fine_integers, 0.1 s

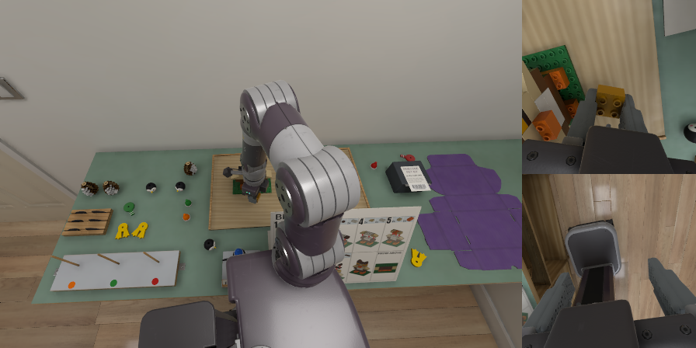R 306 -166 239, 0 0 -100, 0 -100 0, 94. L -7 475 101, 0 2 -100, -52 -86 -2, 31. Base. Head 81 57. Camera -49 71 867, 9 54 -84, 99 -16 0
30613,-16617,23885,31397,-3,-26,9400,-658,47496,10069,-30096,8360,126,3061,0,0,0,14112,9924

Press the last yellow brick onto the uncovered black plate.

30614,-16625,23906,31406,1,-18,9400,-1569,50141,14900,-30748,5990,-6,2062,-9,-9,-2,14091,9920
